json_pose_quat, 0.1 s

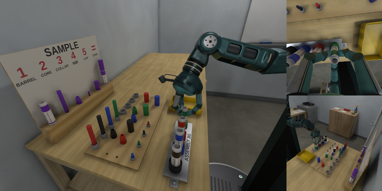R 317 76 83, 2 0 -100, -57 -82 -1, 18, tips 0 -17 152, 15 9 152, -15 9 151. Base. Camera 289 520 406, 35 -79 -50, -93 -36 -6
{"arm": {"position": [0.317, 0.076, 0.083], "rotation": [0.002, -0.954, 0.299, -0.009], "gripper": 0.018, "thumb": [0.000, -0.017, 0.152], "index": [0.015, 0.009, 0.152], "middle": [-0.015, 0.009, 0.151]}, "base": [0.000, 0.000, 0.000]}

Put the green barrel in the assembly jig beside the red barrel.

{"arm": {"position": [0.315, 0.076, 0.070], "rotation": [-0.003, -0.954, 0.299, -0.002], "gripper": 0.028, "thumb": [0.000, 0.015, 0.131], "index": [-0.024, -0.013, 0.118], "middle": [0.021, -0.012, 0.120]}}
